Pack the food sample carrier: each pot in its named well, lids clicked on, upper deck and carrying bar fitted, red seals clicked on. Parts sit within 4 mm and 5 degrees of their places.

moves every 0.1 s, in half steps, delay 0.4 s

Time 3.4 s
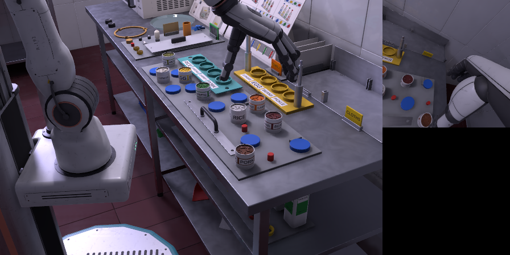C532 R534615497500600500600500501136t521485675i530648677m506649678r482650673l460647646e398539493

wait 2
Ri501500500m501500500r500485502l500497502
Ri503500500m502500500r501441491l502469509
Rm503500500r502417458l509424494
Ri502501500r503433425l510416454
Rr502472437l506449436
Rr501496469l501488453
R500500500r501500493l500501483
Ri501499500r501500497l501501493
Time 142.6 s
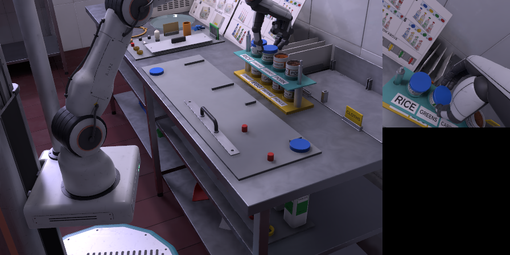C532 R563641609500600500592500539051t521529676i534602678m509602678r486561580l469559573e454575526

R497520497t504533492
R497522497i498484497
R497526497
R497526497499500502500
hold
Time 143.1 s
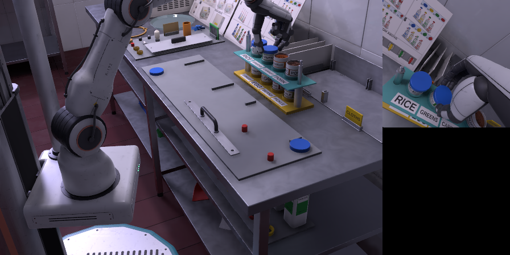C532 R563642609501600500592499539049t520530676i534601677m508601677r486561580l469559572e454574526

hold
R499520497t502517497i499492499m500492499
R499516497t500499500i499500500m500499500
R499512497i500501500m500501500
R497506497t500499500i500502500m500502500
R497490497t500499500i500502500m500502500
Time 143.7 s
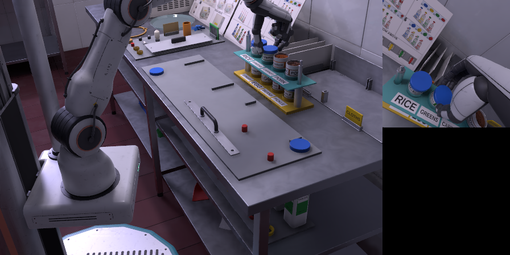C532 R563642609501600501592499539049t520530676i534601678m508601677r486561580l469559572e454574525

R497482497t500501500i500500499m500499500
R497464497t501495500i500506500m500505500r500499502l500499502
R491450495m500506500r500498506l500499504
R469438486500506500500t501496500i500505500m501506500r500498505l500498504
R446444472500512500500r500498509l501498507
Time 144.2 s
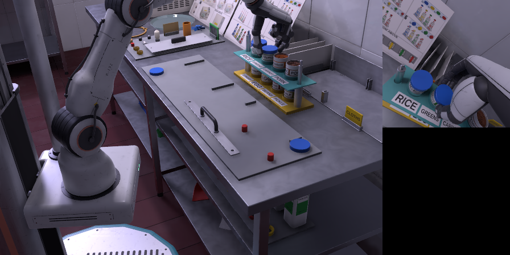C532 R563643609500600500592500539055t520527677i534604678m508603677r486561580l469559572e454574525

R438474451500516500500l501498506
R444510427498518499500r500499506l500501504
R468528410497520501500l500500502
R493528399499520502500r500500502l501500502
R513526395499520502500
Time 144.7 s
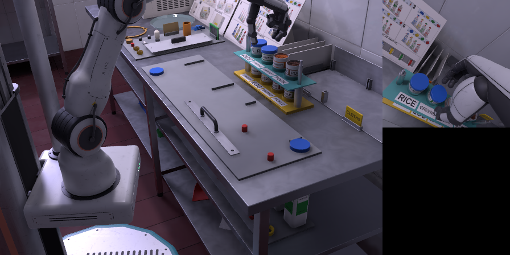C532 R555630605501600501594499533066t521523677i534609678m509610677r486558589l469556580e445568519

R519526395497520501500l501499501
R520524397497518501500l500499501
R518524397497518501500
R520522397497518501500
R520522397497518501500
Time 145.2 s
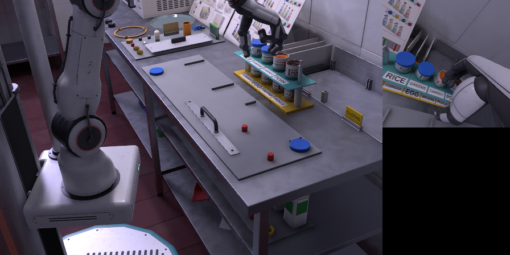C532 R551637580501600501599499516066t521522677i534610678m509610677r486557594l470556584e435562507

R521524395498520499500
R520524397498520499500
R520522399498518499500
R520522397498518499500
R518524397498518499500
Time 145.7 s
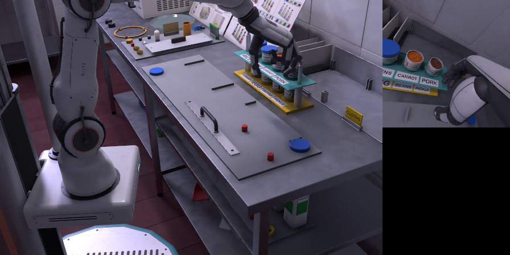C532 R557644553500600501600500499066t521522677i534610678m509610677r486557594l470555584e432560501

R520526397498518499500
R520532399498518499500
R520540404498518499500
R516554417496516499500
R513562433496512499500
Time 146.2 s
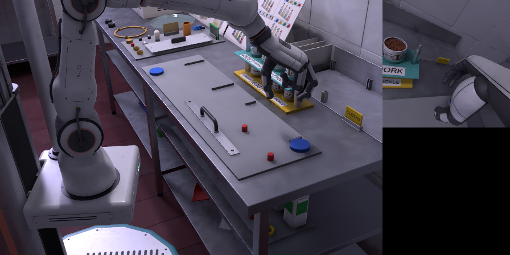C532 R562650525500600501598501482066t521522677i534610678m509610677r486557594l470555584e433560498

R507554460498508499500
R502542482
R499522496
hold
R498498499499500497500
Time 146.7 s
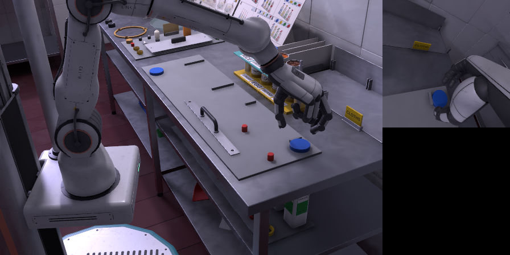C532 R567664504499600501595501469066t521522677i534610678m509610677r486557594l470555584e439562496

hold
hold
R500510500
R498520499t500503500i500498500m500498500
R498526499t501503500i499499500m500500501
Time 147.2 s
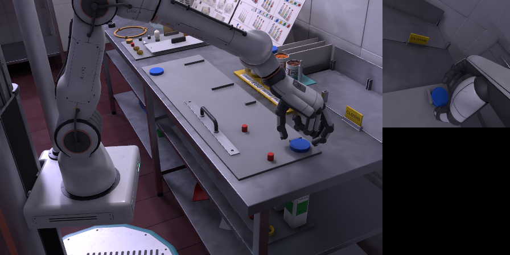C532 R567668502500600500595500467066t521522677i534610678m509610677r486557594l470555584e440562496

R498520499t501507499i499497500m500498500r500500496l501501497
R498514499t500501500i500500501m500500501r499500500l501500500
Rt500503500i500498500m500498500r500500499l501500500
Rt500506500i500498500m500497500r500501496l500501497
Ri500497499m500497499r500500496l501500496
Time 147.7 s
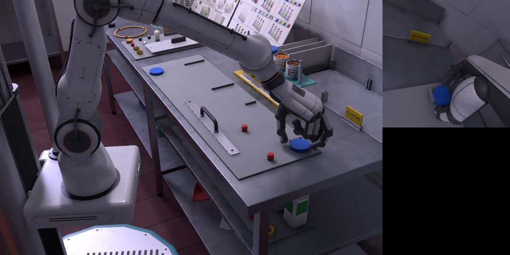C532 R567673503500600500595500468062t521525677i534608678m509609678r486557594l470555584e442563496

R498504499i500498500m500497500r500500496l501501496
R498494499t501507499i500498500m500497500r500500496l501501497
R500480500r500501496l500501497
R499456504t500505500i500497500m500497500r500501496l500501497
R497460503l500501497
